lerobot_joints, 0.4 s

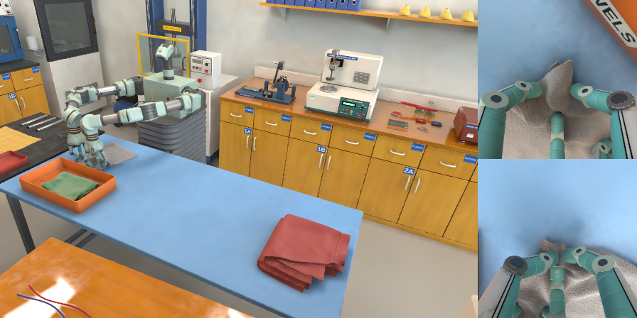R joints 90 30 -92 77 -124 106 26, 588 -187 20, 1 0 -100, -98 20 -1, 6, tips 0 -5 145, 11 9 146, -13 7 145. L joints 95 -7 -108 47 -102 96 5, 595 -54 21, -1 0 -100, 95 -30 -1, 43, tips 0 27 147, 26 -15 147, -28 -16 146. Torso joints 248. Base. Camera 1616 1232 940, -79 -36 -50, -45 89 5
{"right_j1.pos": 89.8, "right_j2.pos": 29.6, "right_j3.pos": -92.3, "right_j4.pos": 77.2, "right_j5.pos": -123.6, "right_j6.pos": 105.7, "right_j7.pos": 25.9, "right_grip.pos": 4, "right_thumb_x.pos": 0.0, "right_thumb_y.pos": -5.2, "right_thumb_z.pos": 144.6, "right_index_x.pos": 10.7, "right_index_y.pos": 8.5, "right_index_z.pos": 146.3, "right_middle_x.pos": -12.7, "right_middle_y.pos": 7.2, "right_middle_z.pos": 145.0, "left_j1.pos": 95.4, "left_j2.pos": -6.7, "left_j3.pos": -107.8, "left_j4.pos": 47.3, "left_j5.pos": -102.2, "left_j6.pos": 96.2, "left_j7.pos": 4.9, "left_grip.pos": 31, "left_thumb_x.pos": 0.0, "left_thumb_y.pos": 27.2, "left_thumb_z.pos": 146.6, "left_index_x.pos": 25.7, "left_index_y.pos": -14.9, "left_index_z.pos": 146.5, "left_middle_x.pos": -28.0, "left_middle_y.pos": -16.0, "left_middle_z.pos": 146.5, "t1.pos": 247.7, "forward.pos": 0.0, "left.pos": 0.0, "turn_left.pos": 0.0}

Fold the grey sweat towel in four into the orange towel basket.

{"right_j1.pos": 89.7, "right_j2.pos": 29.6, "right_j3.pos": -92.4, "right_j4.pos": 77.1, "right_j5.pos": -123.6, "right_j6.pos": 105.6, "right_j7.pos": 25.8, "right_grip.pos": 26, "right_thumb_x.pos": 0.0, "right_thumb_y.pos": 22.6, "right_thumb_z.pos": 123.1, "right_index_x.pos": -25.8, "right_index_y.pos": -14.7, "right_index_z.pos": 110.4, "right_middle_x.pos": 22.6, "right_middle_y.pos": -13.4, "right_middle_z.pos": 112.9, "left_j1.pos": 95.2, "left_j2.pos": -6.8, "left_j3.pos": -108.0, "left_j4.pos": 47.3, "left_j5.pos": -102.4, "left_j6.pos": 95.9, "left_j7.pos": 5.1, "left_grip.pos": 24, "left_thumb_x.pos": 0.0, "left_thumb_y.pos": 19.2, "left_thumb_z.pos": 146.6, "left_index_x.pos": 19.6, "left_index_y.pos": -11.4, "left_index_z.pos": 146.6, "left_middle_x.pos": -27.4, "left_middle_y.pos": -15.6, "left_middle_z.pos": 147.4, "t1.pos": 247.6, "forward.pos": 0.0, "left.pos": -0.1, "turn_left.pos": 0.0}
